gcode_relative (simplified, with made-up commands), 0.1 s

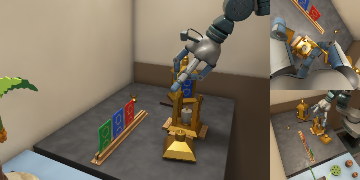R 485 -40 188, 49 0 -87, 0 -100 0, 160, tips 0 -113 147, 19 0 158, 0 112 147, 8 0 142. Base. Camera 332 645 414, 41 -84 -36, -90 -44 1

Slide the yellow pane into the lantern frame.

G91 G1 X0.2 Y0.1 Z-8.3
